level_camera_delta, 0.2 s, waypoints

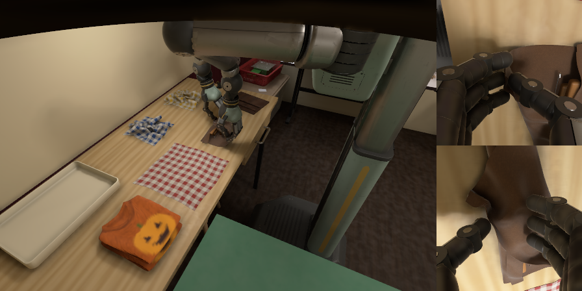R 1 619 960, 29 95 -14, 84 -32 -43, 37, tips 0 -29 145, 23 26 146, 0 26 147, -23 26 147. L 47 606 795, -1 100 1, -89 -1 46, 1, tips 0 8 142, 23 -6 144, 0 -10 146, -23 -5 144. Base. Camera 1446, 0 64 77, 100 -1 0

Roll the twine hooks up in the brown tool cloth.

R497502502500500500491t500505500i500495500m500495500r500495500 L500500500500500500499t500495498i500500500m500505498r500500500 B500500500
